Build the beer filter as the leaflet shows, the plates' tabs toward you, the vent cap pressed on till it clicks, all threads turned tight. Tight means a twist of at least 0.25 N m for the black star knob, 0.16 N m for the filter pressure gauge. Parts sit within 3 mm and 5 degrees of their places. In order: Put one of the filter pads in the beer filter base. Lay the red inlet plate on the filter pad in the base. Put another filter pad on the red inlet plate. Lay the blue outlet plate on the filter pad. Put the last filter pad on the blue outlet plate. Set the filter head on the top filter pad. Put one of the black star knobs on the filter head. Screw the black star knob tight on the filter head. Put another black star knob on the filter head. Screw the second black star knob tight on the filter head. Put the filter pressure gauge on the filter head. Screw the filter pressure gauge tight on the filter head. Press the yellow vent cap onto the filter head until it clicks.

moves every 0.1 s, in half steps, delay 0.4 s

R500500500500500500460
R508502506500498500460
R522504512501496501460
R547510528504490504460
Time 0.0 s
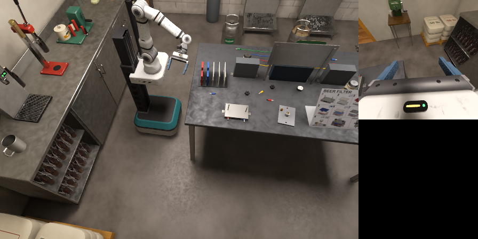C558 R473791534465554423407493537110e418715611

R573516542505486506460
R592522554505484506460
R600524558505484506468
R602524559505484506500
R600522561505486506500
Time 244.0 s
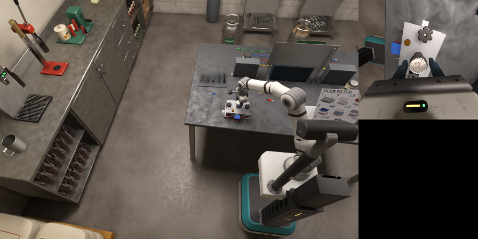C558 R589841493500600500465500594056e632738425

R500500500500388500500
R500500500500388500500
R500500500500386500500
R500500500500386500500
R500500500500388500500
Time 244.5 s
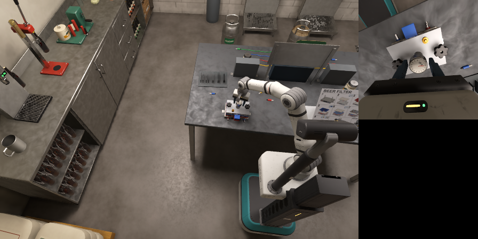C558 R589841493500600500403500523056e632738425

R500498498500388500500
R500498500500388500500
R500500500500388500500
R500500500500388500500
R500500498500388500500
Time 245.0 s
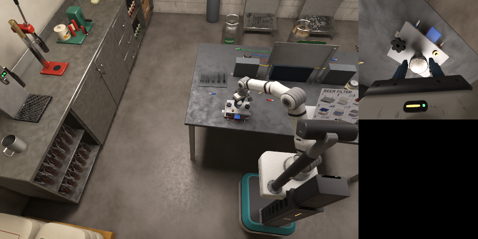C558 R589841493500600500426500432056e632738425

R500500498502388500500
R500500498502388500500
R500498500500388500500
R500498500500388500500
R502500500500388500500
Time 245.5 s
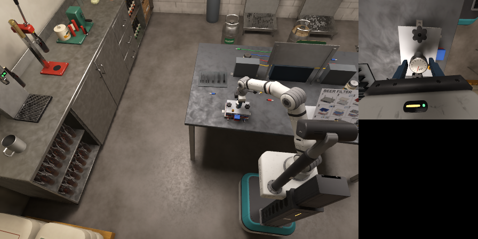C558 R589841493500600500515500401056e632738425

R502500500500388500500
R500500500500388500500
R500500500500388500500
R500500500500394500500
R500498500500430500500
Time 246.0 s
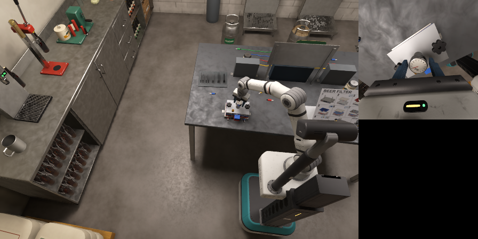C558 R589841493500600500590500457056e632738425

hold
hold
R500500498500500500493
hold
R500500500
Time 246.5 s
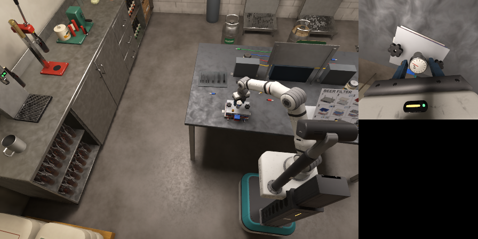C558 R589841493500600500594500534056e632738425

R500500500500502500493
R500500500500500500493
R500500500500500500493
hold
R500500500500500500493
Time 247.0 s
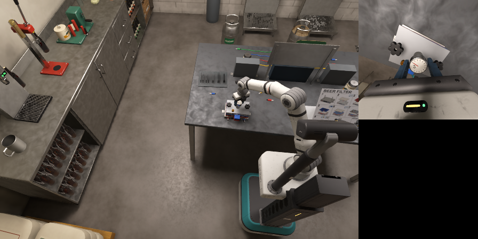C558 R589841493500600500594500534046e632738425

R500500500500508500504
R500500500500544500500
R500500500500586500500
R500500500500610500500
R500500500500614500500
R500500500500614500500
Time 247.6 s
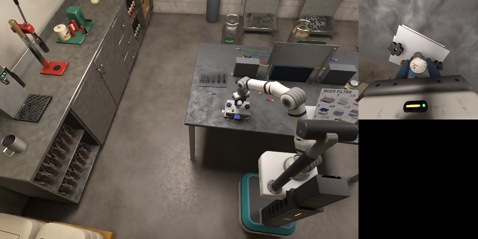C558 R589841493500600500595500530045e632738425

R500500500500616500500
R500500500500616500500
R500500500500614500500
R500500500500614500500
R500500500500616500500
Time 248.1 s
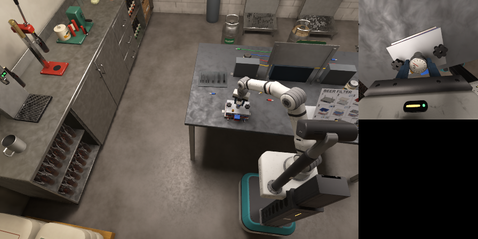C558 R589841493500600500581500441045e632738425

R500500500500616500500
R500500502500614500500
R500500502500614500500
R500500502500616500500
R500500502500616500500
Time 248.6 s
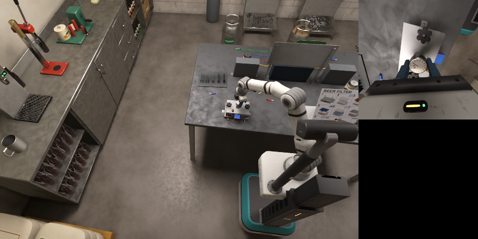C558 R589841493500600500493500400045e632738425

R500500502500614500500
R500500502500614500500
R500500502500616500500
R500500502500616500500
R500500502500616500500
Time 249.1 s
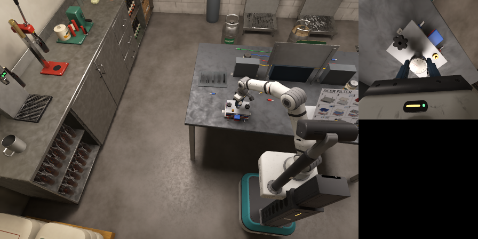C558 R589842493500600500413500451045e632738425

R502500502500614500500
R502500502500614500500
R502500502500614498500
R502500500500616498500
R502500500500616498500
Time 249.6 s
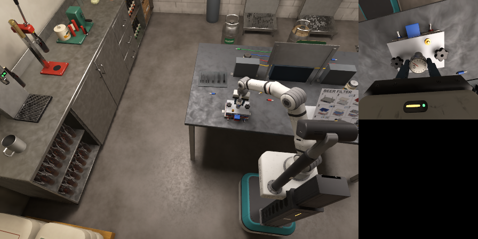C558 R589842493499600500412500547045e632738425

R502500500500616500500
R502500500500614500500
R502500500500612500500
R502500500500598500500
R502500500500578500511
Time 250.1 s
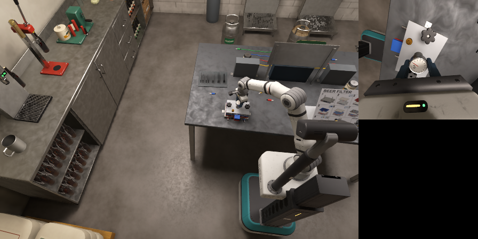C558 R589842493500600500492500600045e632738425

R502500500500546500500
R502500500500520500500
R500500500500506500500
hold
hold
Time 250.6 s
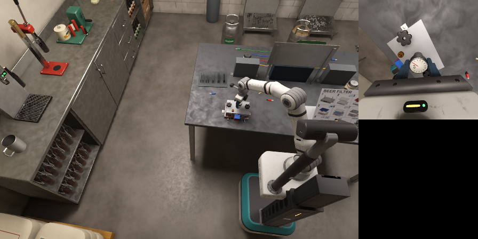C558 R589842493500600500568500574045e632738425

hold
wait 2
R500498500500456500500
R500498500500414500500
R500500500500390500500
R500500500500388500500
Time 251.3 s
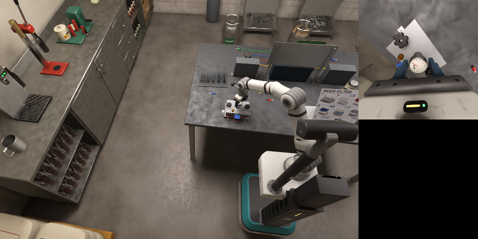C558 R589842493500600500571500570056e632738425

R500500500500388500500
R500498500500388500500
R500500500500388500500
R500500500500388500500
R500500500500388500500
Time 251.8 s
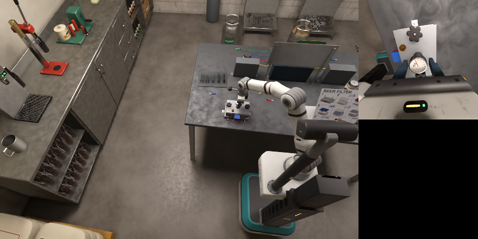C558 R589842493500600500503500600056e632738425

R500498500500388500500
R500498500500388500500
R500500500500388500500
R500500500500386500500
R500500500500386500500
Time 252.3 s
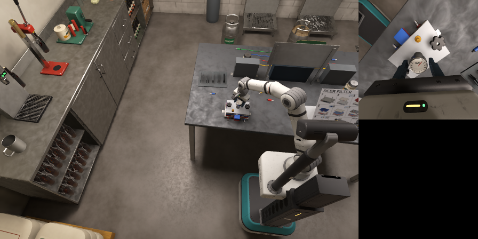C558 R589842493499600500419499558056e632738425

R500500500500388500500
R500500500500388500500
R500500500500388500500
R500500500500388500500
R500500498502388500500
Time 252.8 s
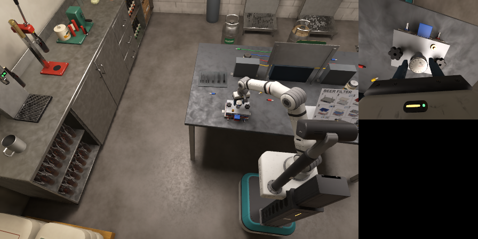C558 R589842493499600500406499465056e632738425

R500498498502388500500
R500498498500388500500
R500500500500388500500
R500500500500388500500
R500500500500388500500
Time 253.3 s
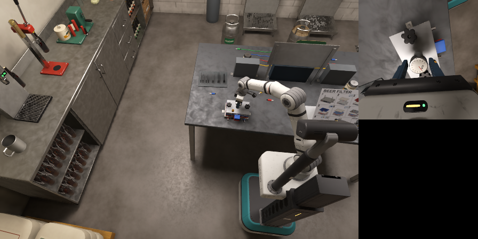C558 R589842493500600500476500403056e632738425

R500498500500388500500
R500500500500388500500
R500500500500388500500
R500500498500388500500
R500500500500388500500
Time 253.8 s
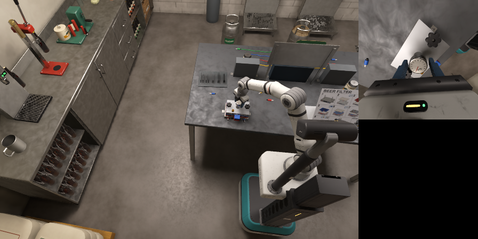C558 R589842493500600500567500426056e632738425

R502498500500394500500
R502498500500430500500
hold
hold
R500500500500500500493
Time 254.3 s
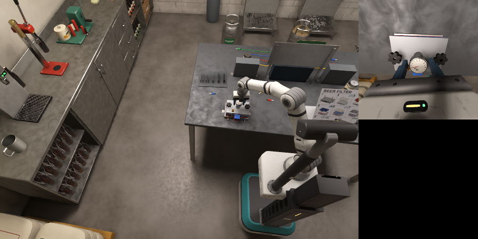C558 R589842493500600500599500513056e632738425

hold
hold
R500500500500502500493
hold
R500500500500500500493
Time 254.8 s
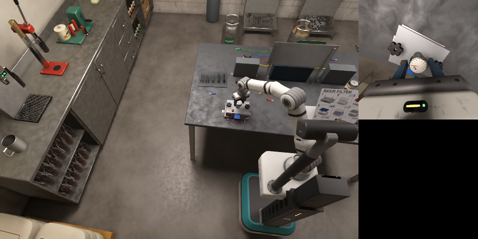C558 R589842493500600500594500535051e632738425

hold
hold
R500500500500508500500
R500500500500544500500
R500500500500586500500
R500500500500610500500
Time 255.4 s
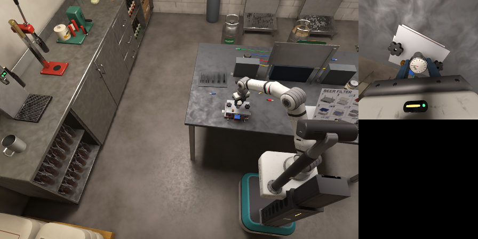C558 R589842493500600500594500534045e632738425

R500500500500614500500
R500500500500614500500
R500500500502616500500
R500500500502616500500
R500500500500614500500
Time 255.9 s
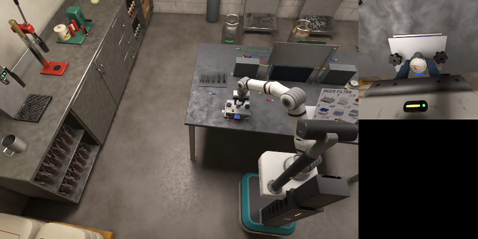C558 R589842493500600500594500467045e632738425

R500500500500614500500
R500500500500616500500
R500500502500616500500
R500500502500616500500
R500500502500614500500
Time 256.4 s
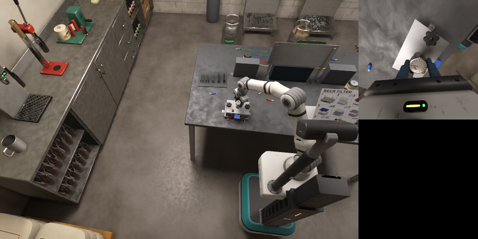C558 R589842493500600500524500403045e632738425

R500500502500614500500
R500500502500616500500
R500500502500616500500
R500500502500616500500
R500500502500614500500
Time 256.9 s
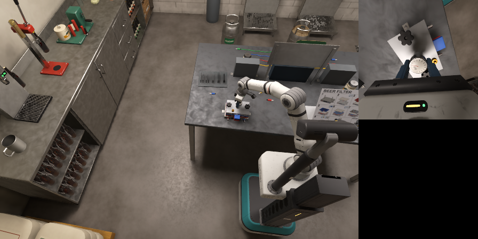C558 R589842493500600500431500427045e632738425

R500500502500614500500
R500500502500616498500
R502500500500616498500
R502500500500616498500
R502500500500614498500
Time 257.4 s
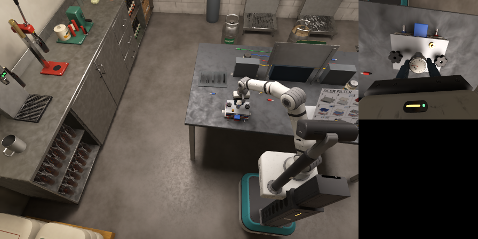C558 R589842493499600500402499519045e632738425

R502500500500614498500
R502500500500614498500
R502500500500616500500
R502500500500616500500
R500500500500612500500
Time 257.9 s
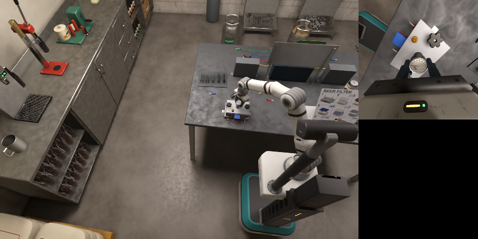C558 R589842493500600500463500593045e632738425

R500500500500598500500
R500500500500578500512
R500500500500548500500
R500500500500522500500
hold
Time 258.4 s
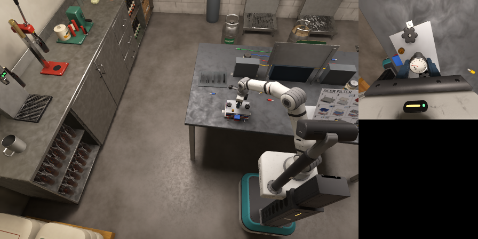C558 R589842493500600500554500584045e632738425

hold
hold
hold
R502500500500456500500
R502500500500412500500
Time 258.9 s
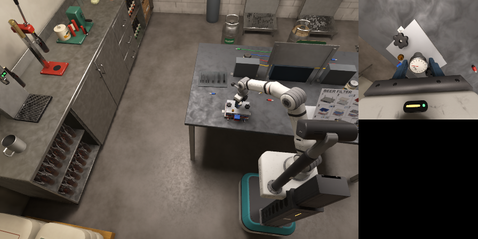C558 R589842493500600500572500570057e632738425

R500498500500388500500
R500498500500386500500
R500500500500386500500
R500500500500386500500
R500500500500388500500
R500500500500388500500
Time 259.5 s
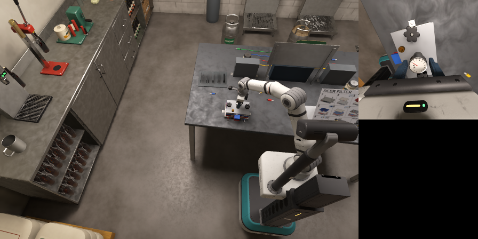C558 R589842493500600500512500599057e632738425

R500500500500386500500
R500500500500386500500
R498498500500386500500
R500498500500388498500
R500500500500388498500
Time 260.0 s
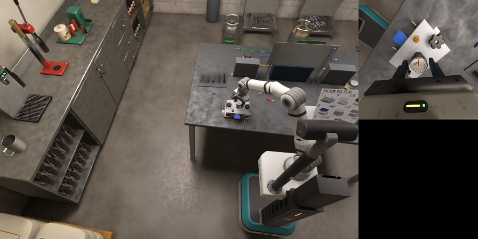C558 R589842493499600500424499565057e632738425

R500500500500386500500
R498500500500386500500
R500498500500386500500
R500500500500386500500
R500500500500388500500
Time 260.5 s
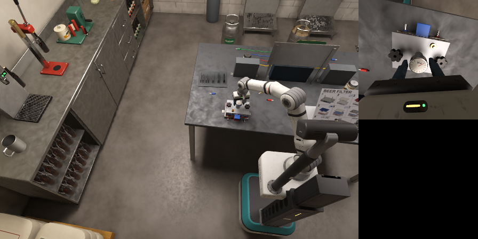C558 R589842493500600500404500473057e632738425

R500500500500388500500
R500500498500386500500
R500500498500386500500
R500498500500394500500
R500498500500430500500
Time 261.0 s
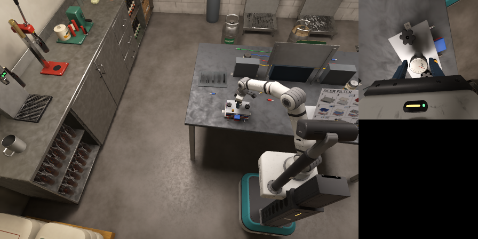C558 R589842493500600500469500405057e632738425

hold
hold
R500500500500500500493
hold
hold
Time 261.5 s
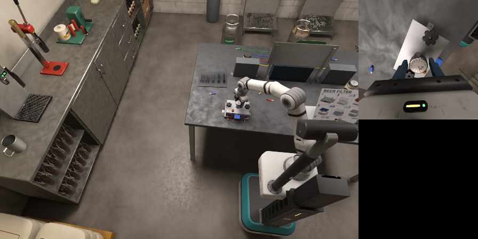C558 R589842493500600500539500408057e632738425

hold
R500500500500500500493
hold
R500500500500500500493
hold
R500500500500508500493
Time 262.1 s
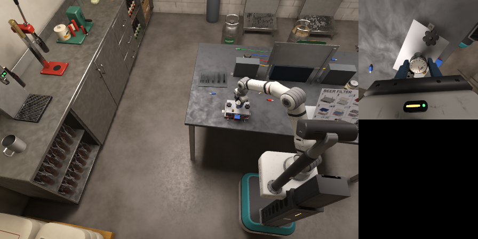C558 R589842493500600500539500408046e632738425

R500500500500542500504
R500500500500580500500
R500500500500604500500
R500500500500608500500
R500500502500610500500
R500500502500610500500
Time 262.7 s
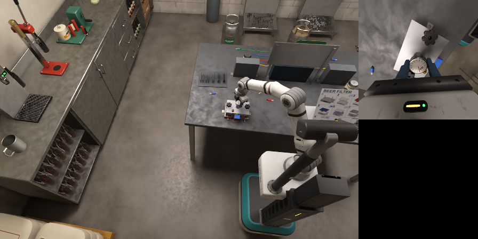C558 R589842493500600500522500402045e632738425

R500500502500610500500
R500500502500608500500
R500500502500608500500
R500500502500610500500
R502500500500612500500
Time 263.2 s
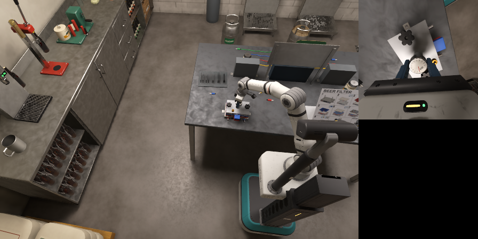C558 R589842493500600500434500425045e632738425

R502500500500614498504
R502500500500612498500
R500500500500612500500
R500500500500612500500
R500500500500612500500
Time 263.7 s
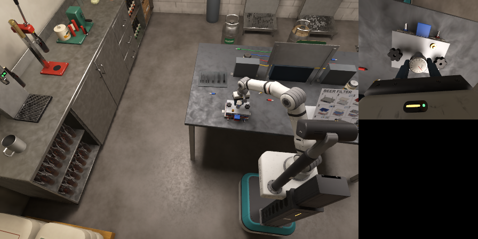C558 R589842494499600500400499508046e632738425

R500500498500614500500
R500500500502612500504
R500500500500612500500
R500502500500606500500
R500500500500572500500
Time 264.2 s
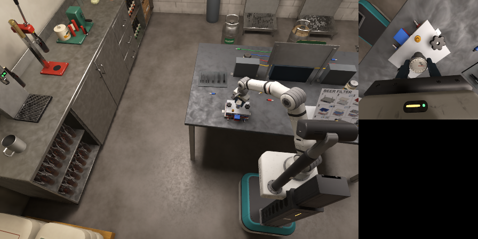C558 R589842493500600499448500585046e632738425

hold
hold
hold
hold
hold
